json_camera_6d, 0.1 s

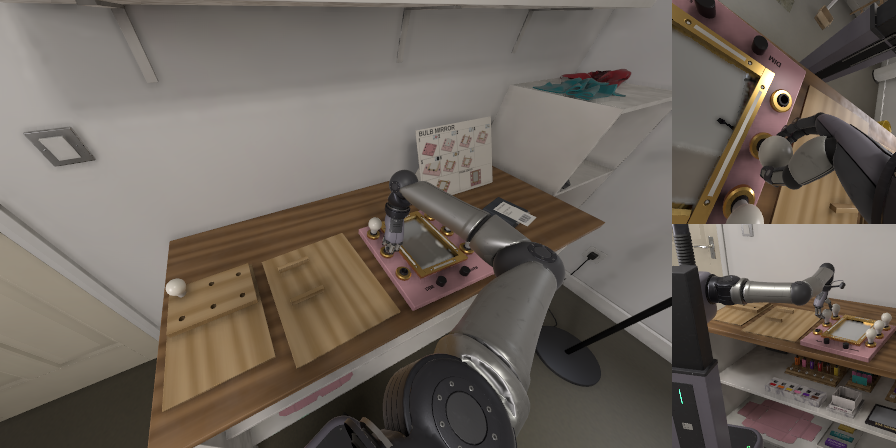R 168 49 693, -5 32 95, -5 95 -32, 39, tips 12 14 104, 20 66 105, 5 65 105, -8 34 53. Base. Head -40 43. Camera 601, 0 -73 -68
{"arm": {"position": [0.168, 0.049, 0.693], "rotation": [0.998, 0.058, 0.028, -0.046, 0.946, -0.322], "gripper": 0.039, "thumb": [0.012, 0.014, 0.104], "index": [0.020, 0.066, 0.105], "middle": [0.005, 0.065, 0.105], "ring": [-0.008, 0.034, 0.053]}, "base": [0.000, 0.000, 0.000], "head": [-0.700, 0.749]}

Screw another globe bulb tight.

{"arm": {"position": [0.167, 0.050, 0.694], "rotation": [0.794, 0.458, -0.400, -0.557, 0.811, -0.177], "gripper": 0.024, "thumb": [0.014, 0.028, 0.102], "index": [0.019, 0.057, 0.104], "middle": [0.005, 0.057, 0.104], "ring": [-0.008, 0.034, 0.052]}, "base": [0.000, 0.000, 0.000], "head": [-0.700, 0.749]}
